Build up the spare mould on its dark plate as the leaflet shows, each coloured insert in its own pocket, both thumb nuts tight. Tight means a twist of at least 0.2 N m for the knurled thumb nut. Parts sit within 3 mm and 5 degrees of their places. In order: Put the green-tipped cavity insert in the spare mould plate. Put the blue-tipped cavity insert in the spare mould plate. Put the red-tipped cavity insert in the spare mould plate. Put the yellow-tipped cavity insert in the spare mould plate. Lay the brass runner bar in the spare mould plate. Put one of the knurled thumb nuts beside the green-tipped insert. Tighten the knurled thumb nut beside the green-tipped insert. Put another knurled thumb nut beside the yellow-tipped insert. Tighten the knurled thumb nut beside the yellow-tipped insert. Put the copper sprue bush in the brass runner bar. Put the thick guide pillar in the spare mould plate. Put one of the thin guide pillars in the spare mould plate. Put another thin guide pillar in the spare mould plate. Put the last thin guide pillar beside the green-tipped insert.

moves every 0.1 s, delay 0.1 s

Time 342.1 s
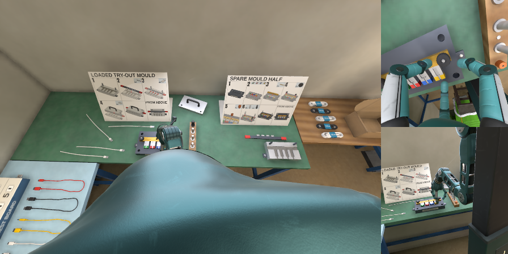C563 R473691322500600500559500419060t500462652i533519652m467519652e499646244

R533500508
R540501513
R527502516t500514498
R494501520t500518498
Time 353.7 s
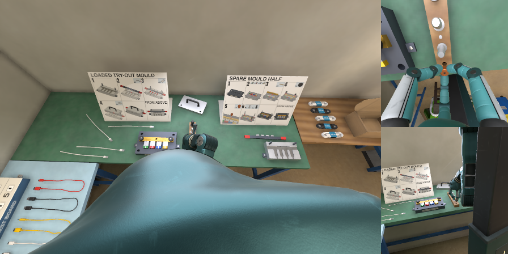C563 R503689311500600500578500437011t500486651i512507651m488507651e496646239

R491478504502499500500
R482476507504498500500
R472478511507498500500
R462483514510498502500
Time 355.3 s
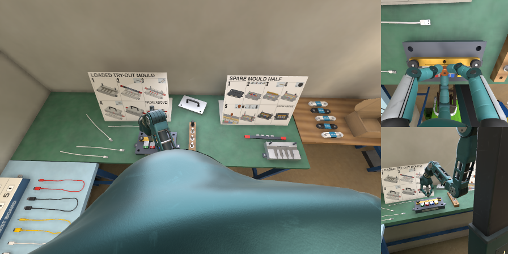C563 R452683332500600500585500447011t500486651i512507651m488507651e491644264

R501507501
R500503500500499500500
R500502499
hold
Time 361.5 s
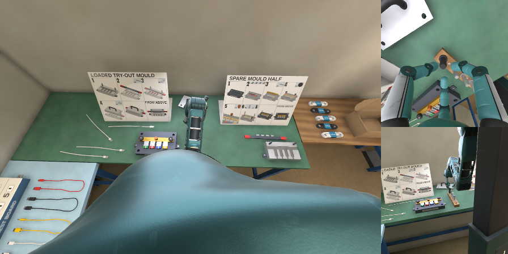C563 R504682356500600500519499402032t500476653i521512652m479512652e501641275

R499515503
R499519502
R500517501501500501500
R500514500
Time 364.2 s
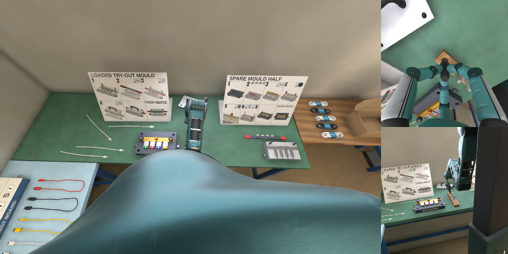C563 R504686356500600500519500402011t500487650i512507650m488507650e501641274

hold
hold
R500496499
R500491499500499500500
R498482497501498499500
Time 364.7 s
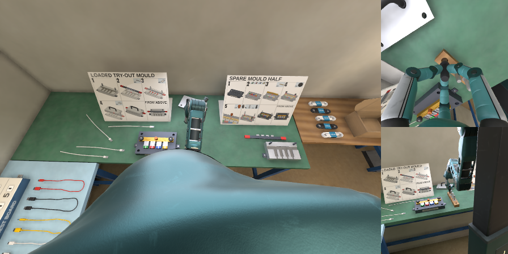C563 R504684356500600500519500402011t500487650i512507650m488507650e501641275

R496475494503496499500
R490472484506494500500
R484473475509492500500
R477477465512490499500
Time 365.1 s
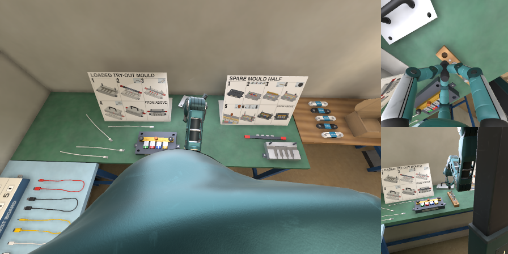C563 R500673351500600509527508404011t500487650i512507650m488507650e500643268

R472483459512488499500
R469491455507486500500
R469496454500486500500
R470502456493486499500
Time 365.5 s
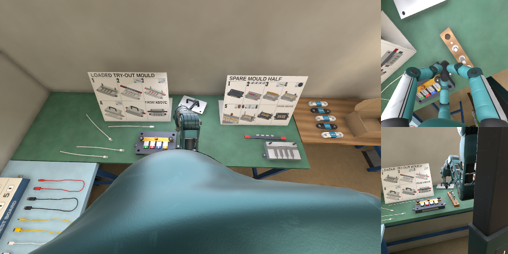C563 R488668334499598519544518412011t500487650i512507650m488507650e498646249

R471506460488487498500
R474513465487489498500
R477519469488491498500
R484525478491493498500
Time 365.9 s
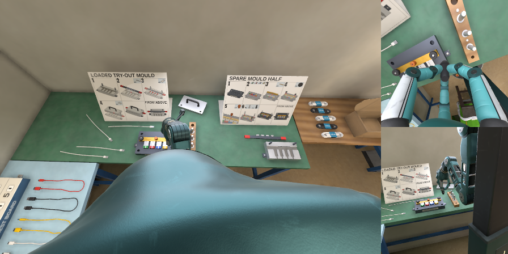C563 R479672319500600506556505418011t500487650i512507650m488507650e498646243

R491526487495495499500
R497523495498497500500
R499518499
R500511500
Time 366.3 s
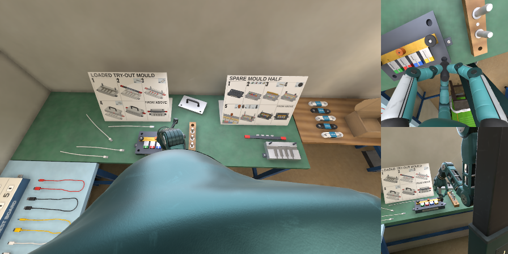C563 R475683315501600499562499421011t500487650i512507650m488507650e499646240

R500507500
R500503500
R500501500
R500500500
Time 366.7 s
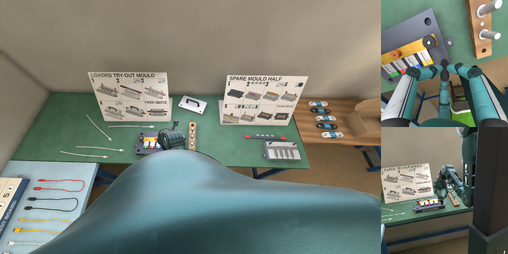C563 R475685314501600499562499421011t500487650i512507650m488507650e499646239

hold
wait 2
R500500500499500500500
R500502500
R500503500
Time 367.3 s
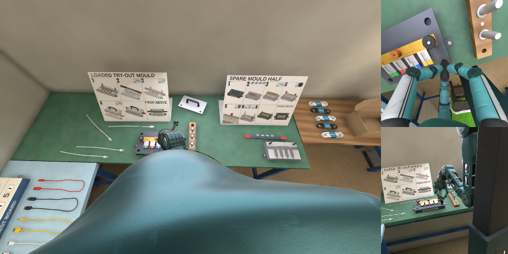C563 R475685315501600499562498421011t500487650i512507650m488507650e499646240

R500504500
R500505500
R500505500
R500505500
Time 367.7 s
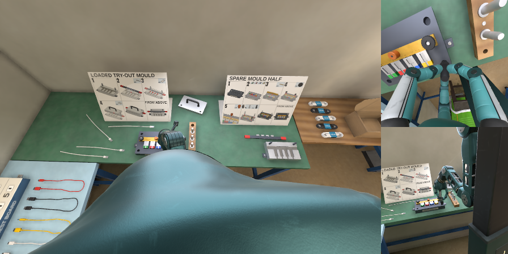C563 R475687314501600498562498421011t500487650i512507650m488507650e499646239

R500505500
R500505500
R500505500
R500505500
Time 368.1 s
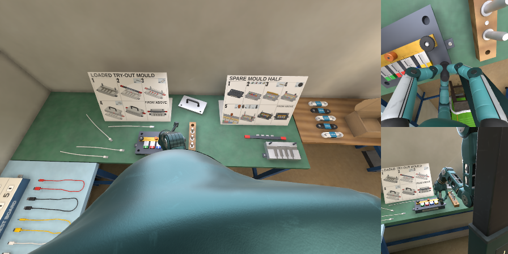C563 R475690314501600498562498421011t500487650i512507650m488507650e499646239

R500505500
R500503500
hold
Ri472485478m528485479
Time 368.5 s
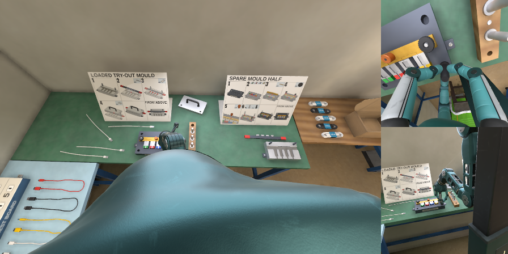C563 R475691315501600499562498421011t500487650i512507650m488507650e499646238

Ri472485478m528485479
Ri472485479m528485479
Rt500510495i485492491m515492491
Rt500501500i499500500m501500500
Rt500499500i501500500m499500500
Rt500498500i501501500m499501500
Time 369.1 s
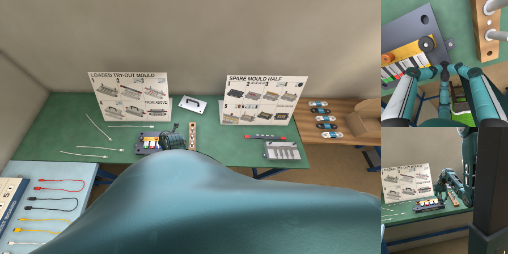C563 R475691315501600499562499421014t500485651i514508651m486508651e499646238

Rt500498499i501501499m499501499
Rt500498500i502501500m499501500
R500498500t500497500i503502500m497502500
R500495500
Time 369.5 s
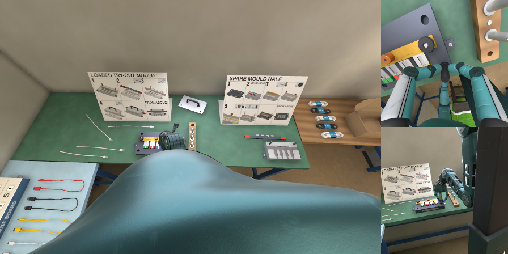C563 R475691314501600498562498421019t500483650i516509651m484509651e499646238

R500488500t500497500i502501500
R500480500500499500500t500496501i503502501m497501501
R505473502501498501500t500498501i500500501m499500501
R514470504504496502500t500503500i495497499m504498499
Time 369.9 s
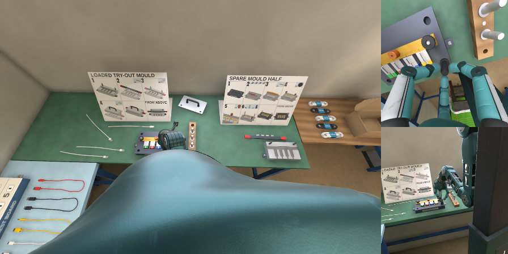C563 R476683315500600499563499422026t500479651i519511652m481511651e499646240

R527474507506493501500t500499501i499500500m501500500
R539483510507491500500t500504499i494497498m506496498
R544492512504490499500t500497501i503502501m497502501
R543498513498491499500m497502502
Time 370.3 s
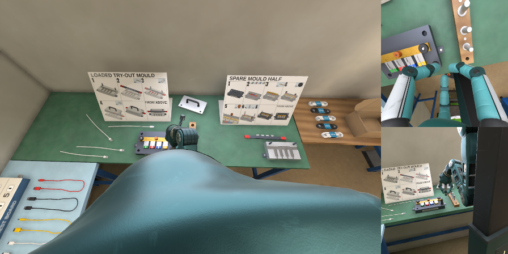C563 R492675319499600507572506431021t500480652i516509651m484509651e498646242

R537502513494492498500
R531507511493494499500i502501501
R521511507495496499500
R510513502
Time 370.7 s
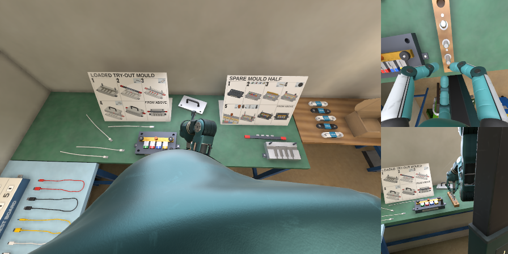C563 R503678322499600500577500437027t500478652i519511652m481511653e500646252

R502512499
R500509499
R500505500
hold
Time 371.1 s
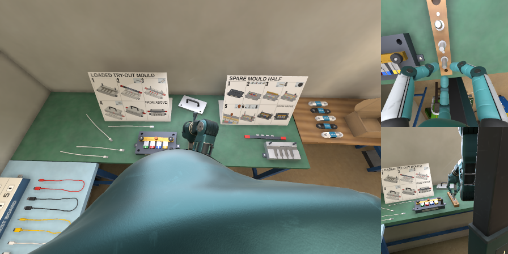C563 R503682323500600499578500437027t500478652i519511652m481511653e500646252

R500501501
hold
hold
hold
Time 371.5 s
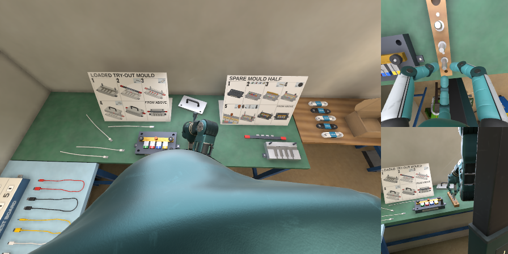C563 R503682323500600499578500437027t500478652i519511652m481511653e500646252

R500507499
R500515498
R500519498
R500517499
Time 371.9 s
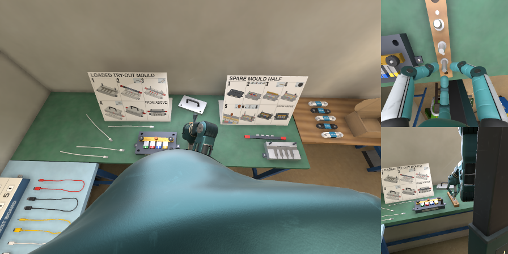C563 R503688322500600499578500437027t500478652i519511652m481511653e499646250

R500513499501500500500
R500509499t500502500i498499500m503498500
R500505500t500504500i496498500m505497500
R500503500t500504500
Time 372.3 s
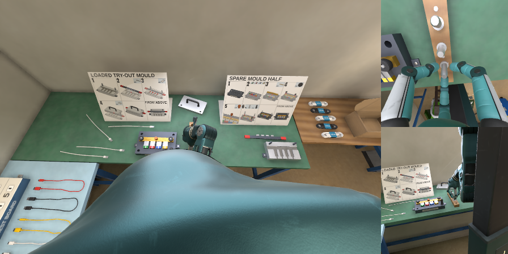C563 R503691322500600500578500437023t500480652i517510652m483510653e499646249

Rt500504500i496498500m505497500
Rt500504500i496498500m505497500
Rt500504500i496498500m505497500
Rt500504500i496498500
